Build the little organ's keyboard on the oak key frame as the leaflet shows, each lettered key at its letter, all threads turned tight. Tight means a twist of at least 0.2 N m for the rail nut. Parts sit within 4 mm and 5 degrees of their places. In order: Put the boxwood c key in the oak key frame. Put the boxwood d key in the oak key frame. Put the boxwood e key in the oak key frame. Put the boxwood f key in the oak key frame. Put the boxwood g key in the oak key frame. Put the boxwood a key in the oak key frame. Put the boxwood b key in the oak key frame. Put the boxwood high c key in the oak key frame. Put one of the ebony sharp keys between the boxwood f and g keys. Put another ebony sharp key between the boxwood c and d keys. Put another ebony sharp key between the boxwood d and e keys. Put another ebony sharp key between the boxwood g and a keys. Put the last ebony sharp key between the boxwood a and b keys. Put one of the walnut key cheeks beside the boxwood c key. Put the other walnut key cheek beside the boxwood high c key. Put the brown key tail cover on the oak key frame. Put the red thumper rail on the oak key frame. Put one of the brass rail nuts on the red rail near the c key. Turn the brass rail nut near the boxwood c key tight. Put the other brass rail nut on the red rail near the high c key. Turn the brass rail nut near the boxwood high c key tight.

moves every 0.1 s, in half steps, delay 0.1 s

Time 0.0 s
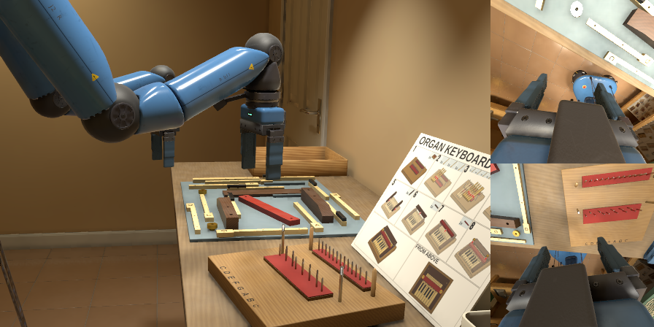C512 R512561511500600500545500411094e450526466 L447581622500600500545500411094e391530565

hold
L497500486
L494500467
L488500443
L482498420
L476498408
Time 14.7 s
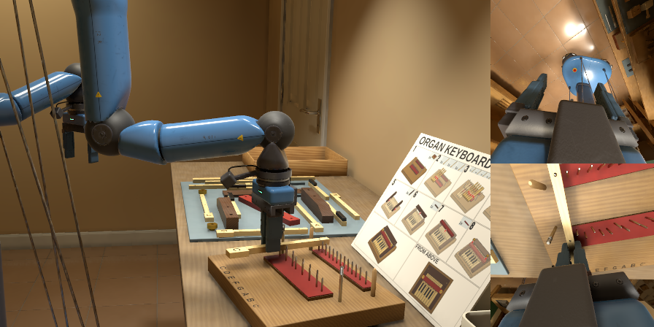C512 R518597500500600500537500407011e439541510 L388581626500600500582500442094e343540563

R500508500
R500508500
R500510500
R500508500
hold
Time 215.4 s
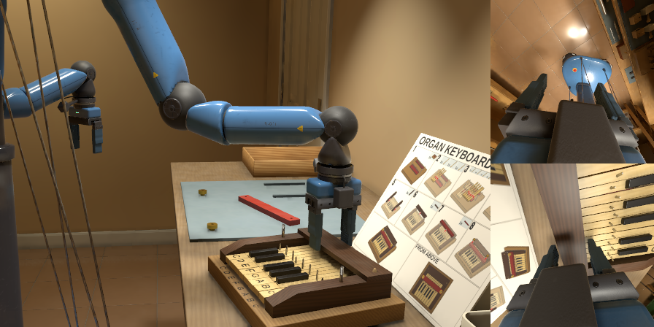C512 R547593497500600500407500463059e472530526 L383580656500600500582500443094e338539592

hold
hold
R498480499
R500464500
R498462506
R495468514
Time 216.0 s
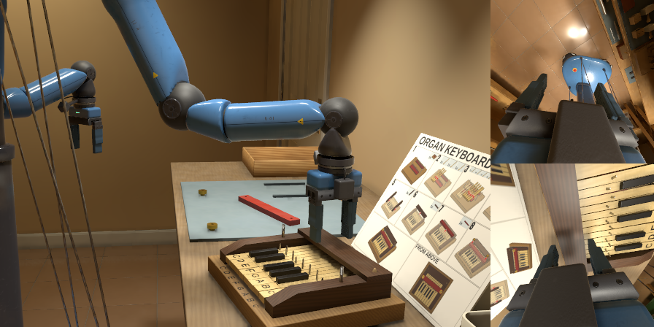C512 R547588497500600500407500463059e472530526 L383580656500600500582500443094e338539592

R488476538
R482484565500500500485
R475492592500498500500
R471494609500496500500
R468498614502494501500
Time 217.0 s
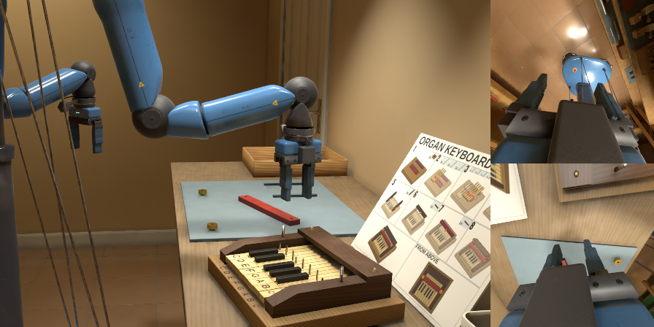C512 R533583547500600499410500457044e455537541 L383580656500600500582500443094e338539592

R468500617501494498500
R468502617500494500500
R470500618502496501500
R470500618502496501500
R470502618503494499500
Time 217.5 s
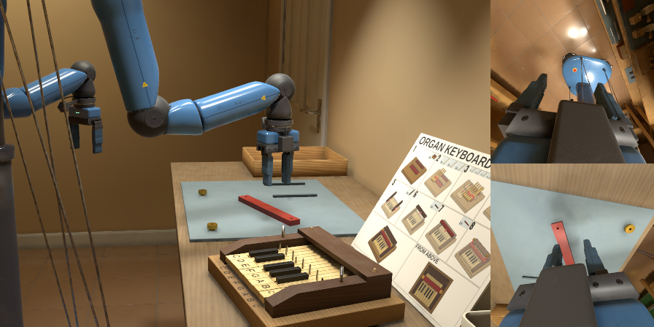C512 R524583579500600499412500452044e451538547 L383580656500600500582500443094e338539592

R469506615503494499500
R472520604502496501500
R476536588
R487546554502498501500
R496546524
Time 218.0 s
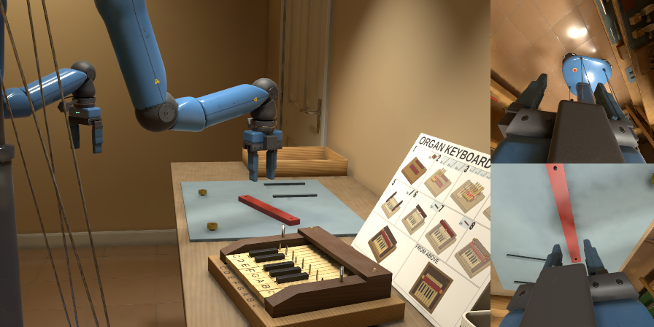C512 R516589607500600499414500449044e454536556 L383580656500600500582500443094e338539592

R500534507
R502518501
R500508500501500498500
R500502500
hold
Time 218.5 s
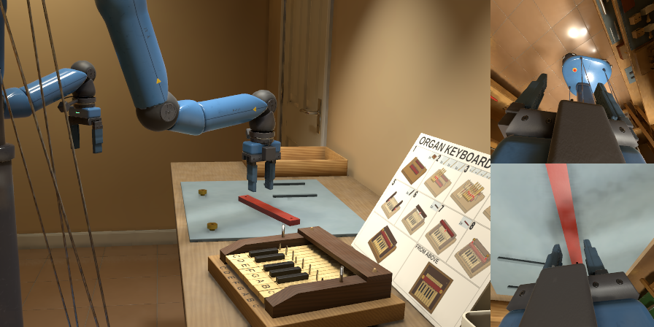C512 R515595608500600500414500448044e454536557 L383580656500600500582500443094e338539592

hold
R500512500
R500528500
R500544500
R502552501
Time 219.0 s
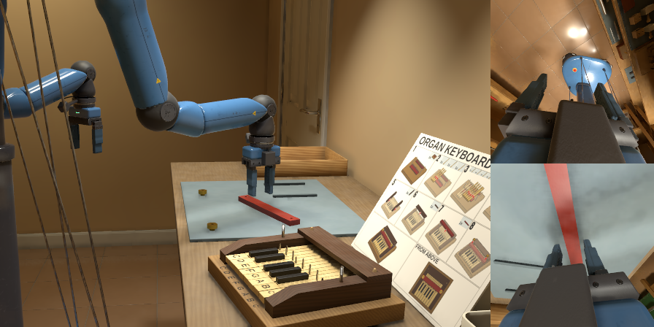C512 R515601608500600500414500448044e454536558 L383580656500600500582500443094e338539592

R500542500
R500524500
R500510500
hold
hold
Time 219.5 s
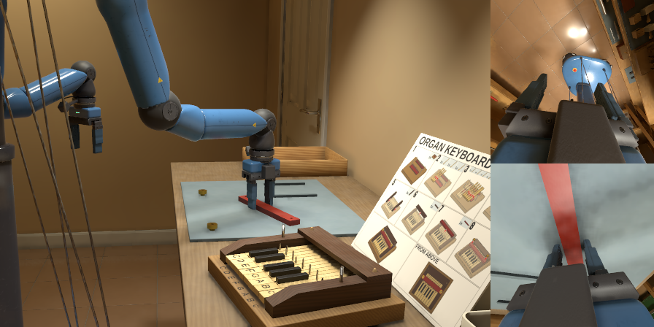C512 R516608609500600500414500448044e455535558 L383580656500600500582500443094e338539592

R498500499500500500460
R500500500500500500460
R500500500500500500460
hold
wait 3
R500500500500500500462
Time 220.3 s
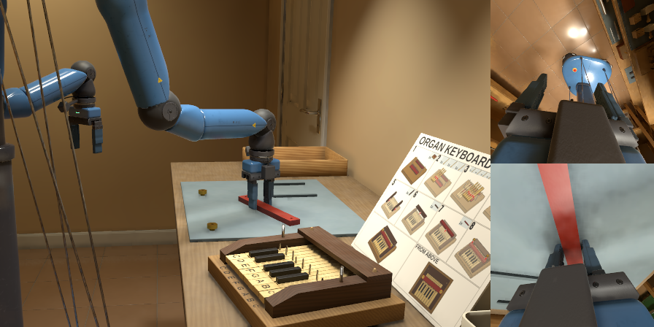C512 R516608608500600500414500448032e455535558 L383580656500600500582500443094e338539592

hold
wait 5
R500478500
R501454498
R501426491
R502406480
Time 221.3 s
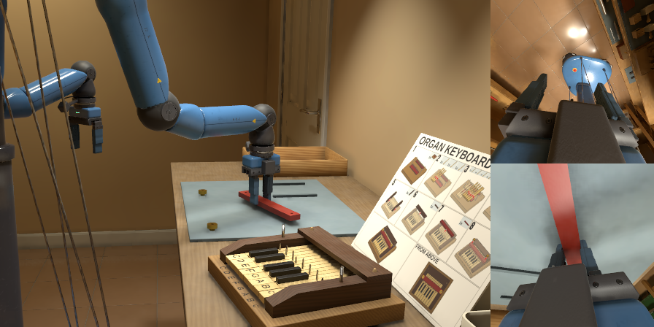C512 R516603608500600500414500448031e454536558 L383580656500600500582500443094e338539592

R505404450500502500500
R509416419499504502500
R514442395499504502500
R515470379499504502500
R517488373497506501500
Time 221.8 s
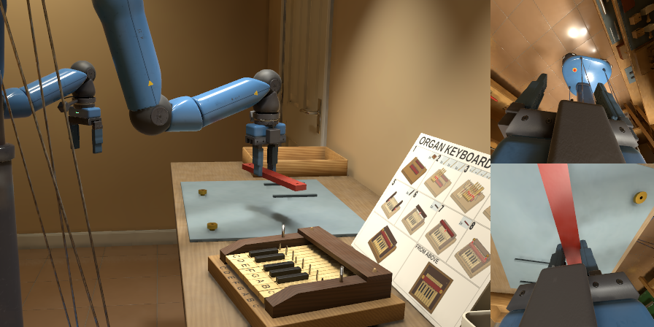C512 R518580592500600501413501450031e451538551 L383580656500600500582500443094e338539592

R518496372497506501500
R516500370497506501500
R516500370498506499500
R516502370498506499500
R516502370497506501500
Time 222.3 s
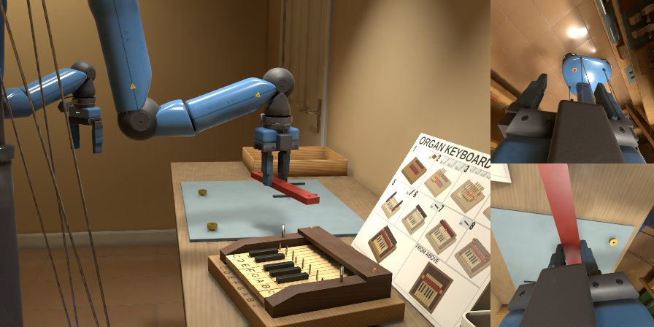C512 R523579557500600501411500455031e446539543 L383580656500600500582500443094e338539592

R517500369497506501500
R519500370498506499500
R518500372498504499500
R516500370497504501500
R514500374497506501500
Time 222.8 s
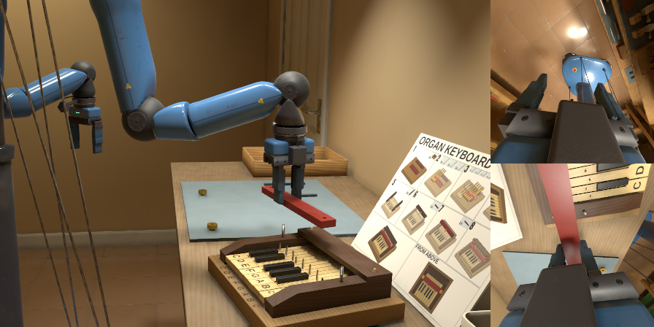C512 R528579521500600501408501460031e451538536 L383580656500600500582500443094e338539592

R516502382
R512506404498502499500
R509510431
R504514462497502501500
R503518485
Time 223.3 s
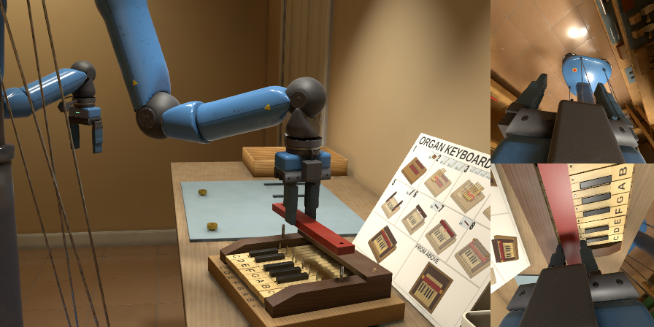C512 R531580493500600501407501463031e460535527 L383580656500600500582500443094e338539592

R499514497
R500510500
hold
hold
hold
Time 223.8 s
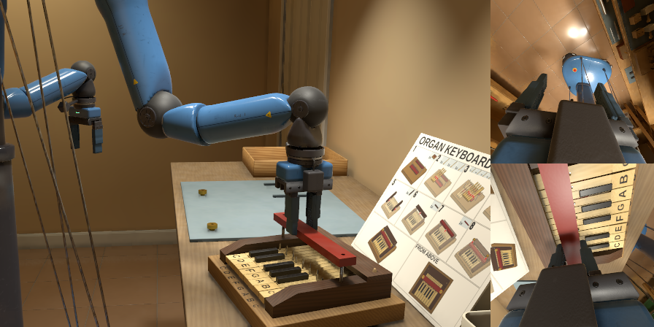C512 R532584491500600500407500463031e461535527 L383580656500600500582500443094e338539592

hold
hold
R500502500
R500504500
R498506499
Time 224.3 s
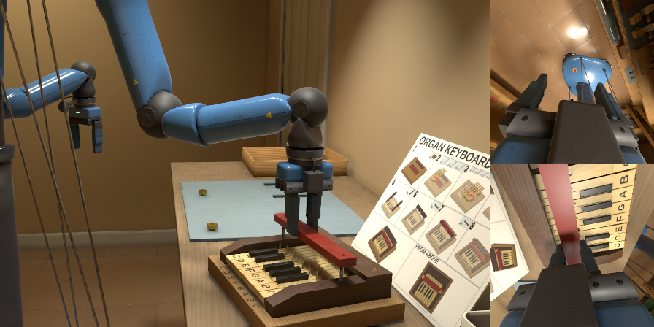C512 R532584491500600500407500463031e461535527 L383580656500600500582500443094e338539592

hold
R499506502
R500508500
R500508500
R500508500
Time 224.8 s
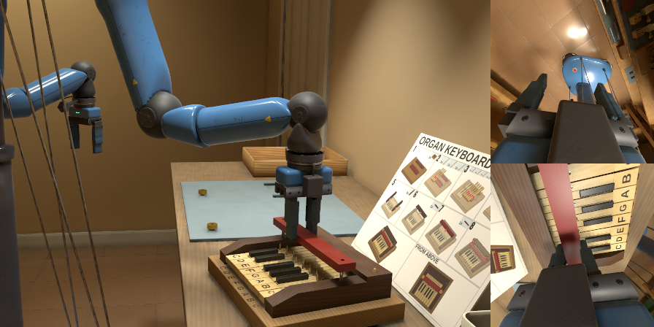C512 R532586491500600500407500463031e460535527 L383580656500600500582500443094e338539592

R500510500
R500510500
R500510500
R500510500
R500510500
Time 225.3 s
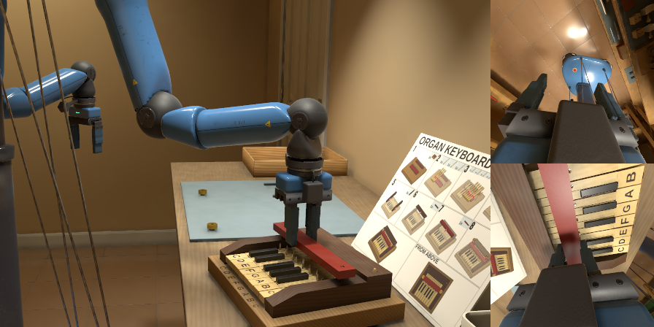C512 R532589491500600500407500463031e460535527 L383580656500600500582500443094e338539592

R500510500
R500508500
R500508500
R500508500
hold
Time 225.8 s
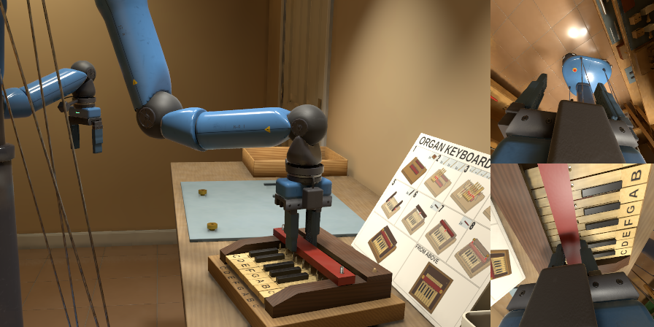C512 R532592491500600500407500463031e460535527 L383580656500600500582500443094e338539592

hold
R498500499500500500510
hold
R500500500
hold
R500500500
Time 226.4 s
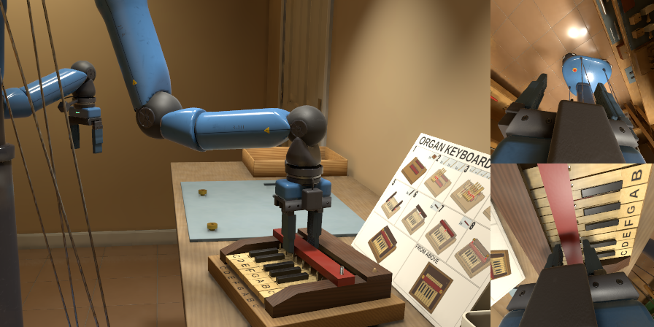C512 R532593491500600500407500463041e460535527 L383580656500600500582500443094e338539592

hold
hold
R500480500
R499464502
R498462506
R494468515500496500500
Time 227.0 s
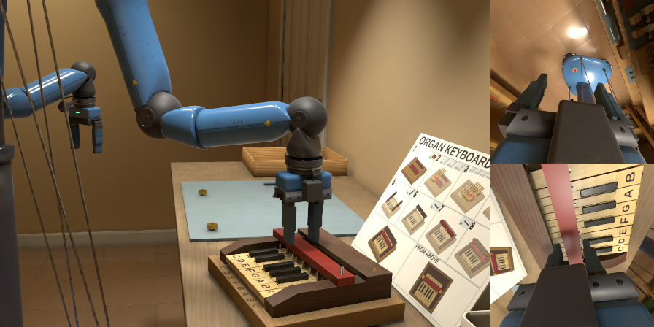C512 R532588492500600500407500463041e460535527 L383580656500600500582500443094e338539592

R484478540500484500500
R474486567502472501496
R464492592502458501500
R458496607500448500500
R453498614500440500500
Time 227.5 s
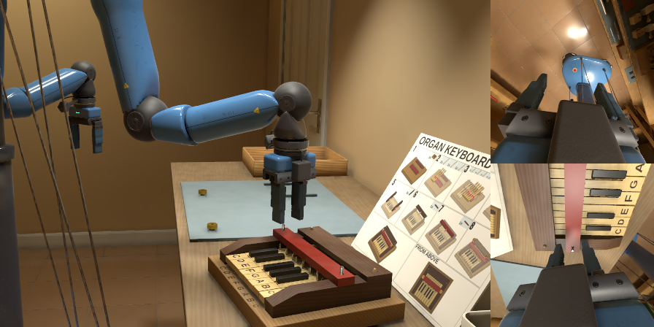C512 R525583509500600500420500440037e452538533 L383580656500600500582500443094e338539592

R455500615500432500500
R455500615502428501500
R456500613502426501500
R456502613502422501500
R455502615502418501500
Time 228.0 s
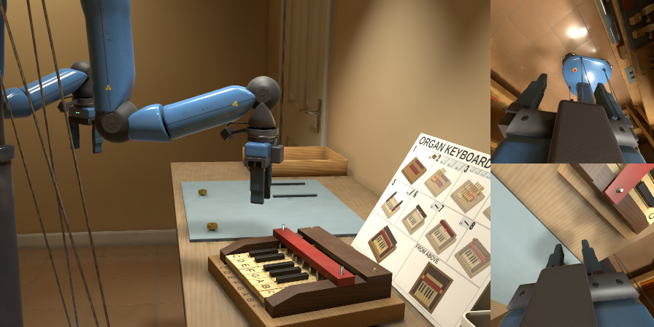C512 R512582541500600499475500403037e435540540 L383580656500600500582500443094e338539592

R455500615502418501500
R455500615502418501500
R458502614502416501500
R458502614502416501500
R458500614502416501500
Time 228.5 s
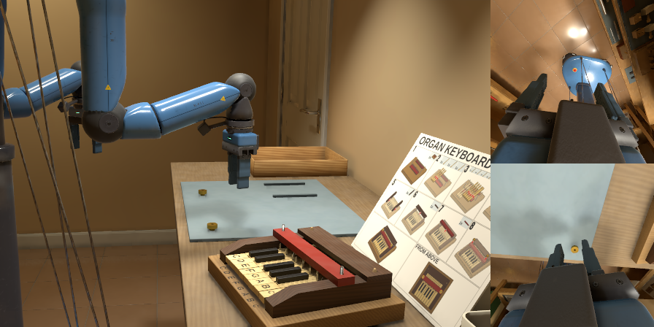C512 R500583572500600499552499414037e429540538 L383580656500600500582500443094e338539592

R457500616502416501500
R457500616502418501500
R457500616502422501500
R456500618502424501500
R456500618502426501500
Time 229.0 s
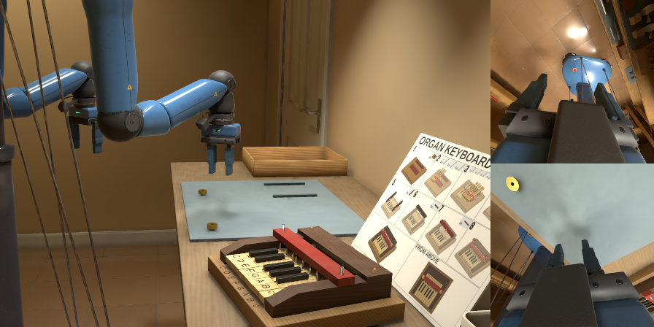C512 R487583604500600499597499476037e436540543 L383580656500600500582500443094e338539592

R457500619502432501500
R458504614502436501500
R460520604502444501500
R468534589502454501500
R480544557502468501500
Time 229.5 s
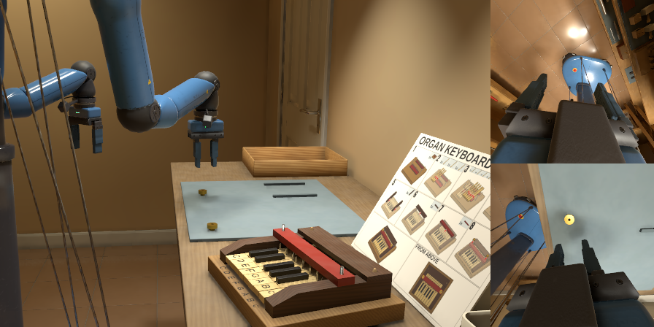C512 R475586634500600499594500535037e442537560 L383580656500600500582500443094e338539592

R492546526503482499500
R497536508503492499500
R501520503
R502508501
hold
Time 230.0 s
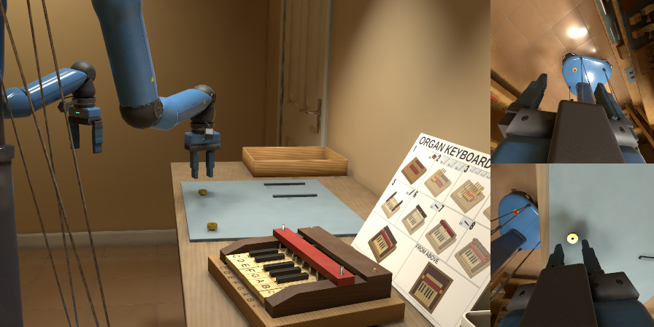C512 R473595639500600500588500547037e443536565 L383580656500600500582500443094e338539592

R500500500
hold
hold
hold
R501514498
R501530498500498500500
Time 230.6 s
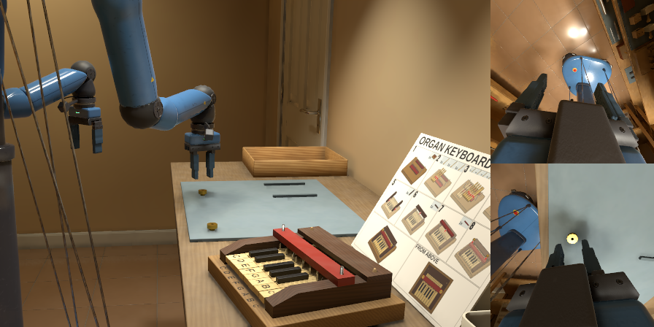C512 R473595639500600500589500546037e443536565 L383580656500600500582500443094e338539592

R501544498
R502548501
R502538501
R500524500
hold
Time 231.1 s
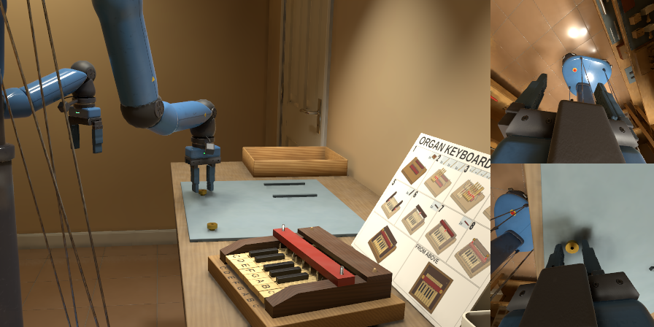C512 R473606639500600500588500547037e444535566 L383580656500600500582500443094e338539592

R498502499
R498500499500500500463
hold
hold
hold
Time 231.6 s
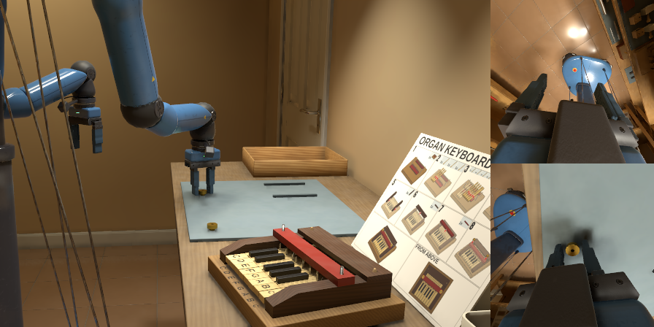C512 R473608639500600500588500547037e444535566 L383580656500600500582500443094e338539592

hold
hold
hold
hold
R500480500
R500456500
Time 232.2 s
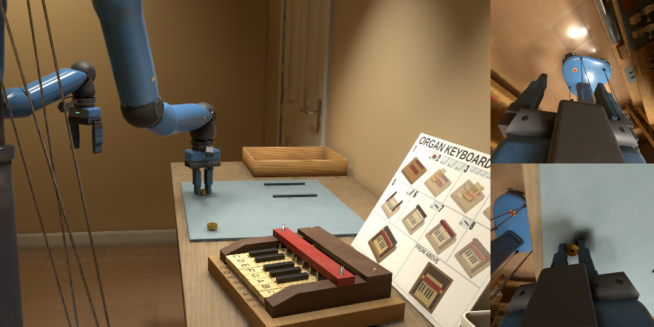C512 R473607639500600500588500547024e444535566 L383580656500600500582500443094e338539592

R503430495
R506410485500498500500
R515406457499494502500
R526416430499492502500
R536440408500492500500
